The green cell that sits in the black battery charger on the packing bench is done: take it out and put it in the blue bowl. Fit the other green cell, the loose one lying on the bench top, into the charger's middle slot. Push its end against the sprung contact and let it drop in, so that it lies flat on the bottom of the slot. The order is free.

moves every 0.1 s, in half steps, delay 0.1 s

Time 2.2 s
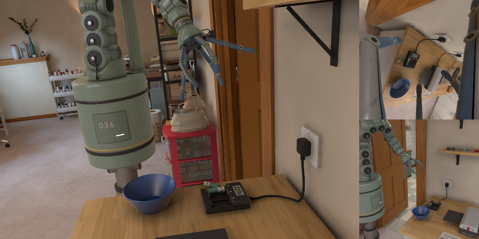C518 R520548478535580451459466416120t500428692i638455666m537552692r463551692l362455666e460445509

R496586421524476495500t500509500m493491500r507491500
R495586421524474491500t500509500m493491500r507491500
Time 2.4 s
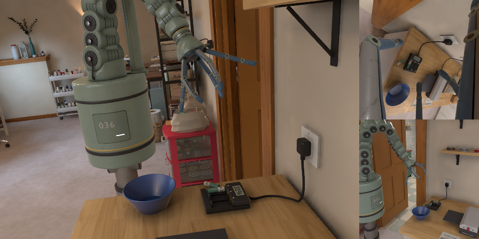C518 R520557471539583460465473410107t500433692i638455666m533546692r467546692l362455666e459448502

R495584419525474489500t500510500m493490500r507490500
R495576419526476493500t500509500m493490500r507490500
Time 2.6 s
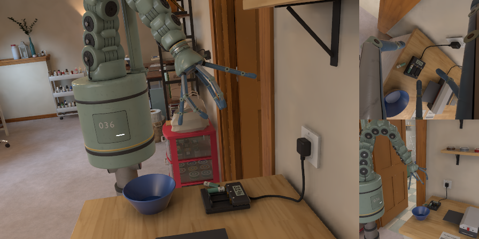C518 R520567464545585471473482405094t500439692i638455666m529540692r471540692l362455666e456455490

R497566430526478502500t500509500m493490500r507490500
R502544451521486509500t500511500m493490500r507490500
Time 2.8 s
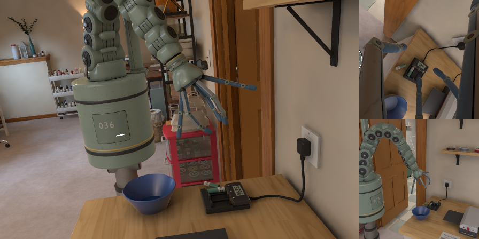C518 R519575457547587484481492402080t500445692i638455666m525534692r475534692l362455666e455461479

R507526469515492514500t500512500m493490500r507490500e574508489
R507518479512494519500t500512500m492490500r508490500e573508501
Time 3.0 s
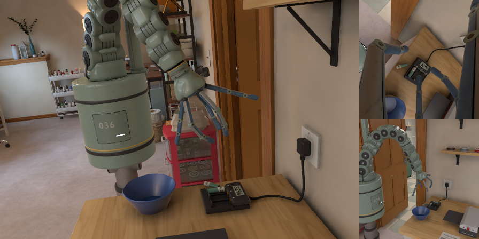C518 R519580453544590493486499401065t500452692i638455666m520528692r480528692l362455666e463463474

R509518477511496525500t500513500m492490500r508490500e576516506
R509524479510496531500t500513500m496495500r504495500e577530504
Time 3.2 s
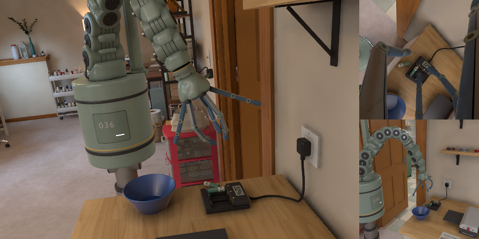C518 R519582451536593498488503401049t500460692i638455666m515521692r485521692l362455666e471463475

R509528479507496534500t500513500m496495500r504495500
R507536479503496535500t500513500
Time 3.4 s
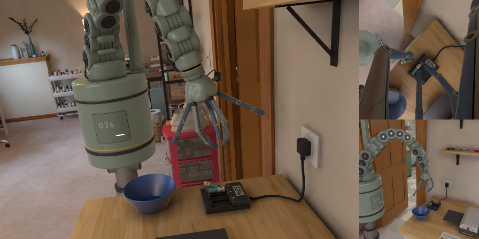C518 R519585450523597502489505401036t500469692i638455666m513517692r487517692l362455666e480466475

R505550477497494532500t500503499m497496499r503496499
R504562472495494525500t500512496i497501502m493490496r507490496l503501502
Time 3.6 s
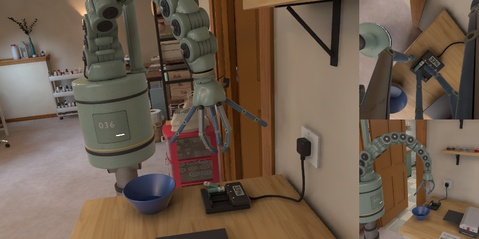C518 R518589447509600503490504401027t500477692i638455666m511515692r489515692l362455666e487472475

R502560474495498513500t500504500i500500499m500500499r500500499l500500499
R498552479496500501500t500509498i499500500m497496498r503496498l501500500
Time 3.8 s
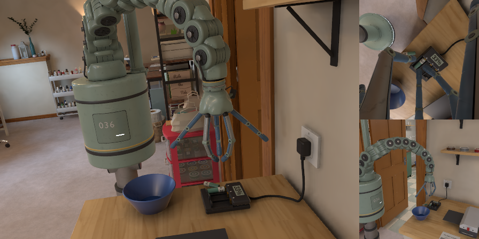C518 R518596445499600502492501400016t500482689i636456668m507510690r493510690l364456668e490481472

R499530487497500497500t500498502i503499498m504505502r496506502l497499498
hold
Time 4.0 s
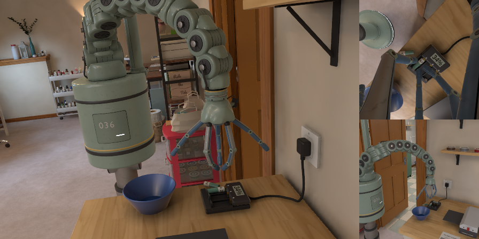C518 R517601443499600501491500400015t500485690i637456666m508511690r492511690l363456666e490487470

hold
hold
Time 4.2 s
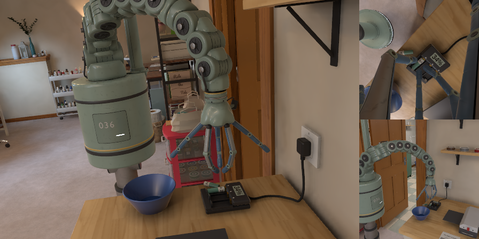C518 R517601442499600500492500400022t500482691i639455665m510514691r490514691l361455665e490487469

R492516488
R485534476
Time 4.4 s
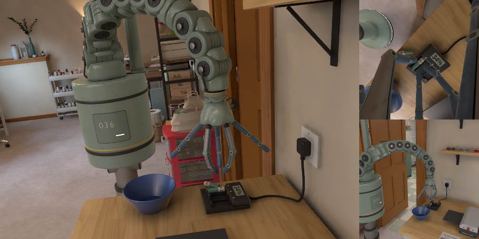C518 R517602442500600500492500400023t500482691i639455665m510514691r489515691l361455665e490487470

R486546479500498498500
R492548490
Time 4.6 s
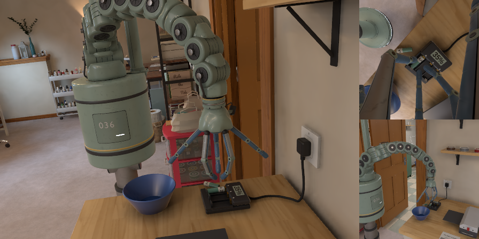C518 R515606439500600500492500400023t500482691i638455665m510514691r489515691l362455665e489490467

R497540495
R498530498
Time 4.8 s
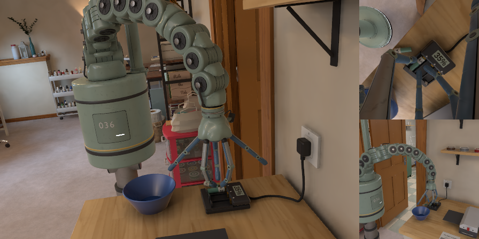C518 R515610439500600501493501400023t500482691i638455665m510514691r489515691l362455665e488494465

R500520500
R500514502
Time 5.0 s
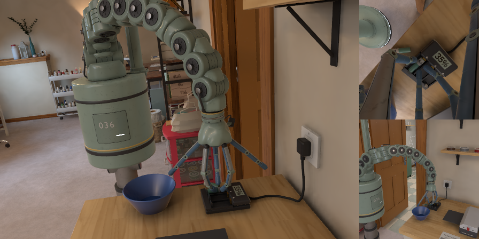C518 R515614438500600500492500400023t500482691i638455665m510514691r489515691l362455665e488497464

hold
R500502500
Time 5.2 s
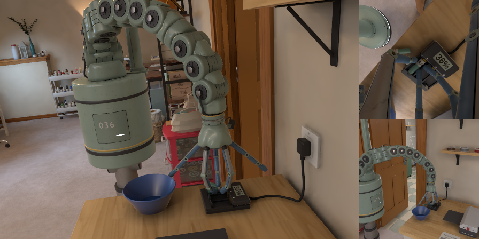C518 R515615438500600500493500400023t500482691i638455665m510514691r489515691l362455665e488499463

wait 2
Rt500505500m498497500r502497500
R500500500
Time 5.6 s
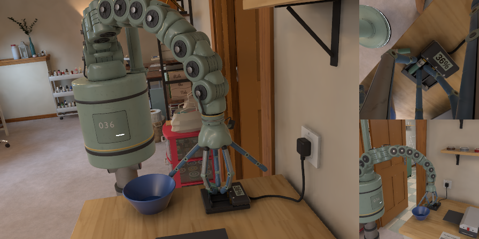C518 R515615438500600500493500400023t500482691i638455665m510514691r489515691l362455665e488499463

Rt500500499m497496500r503497500
Rt500497500m497496500r503496500
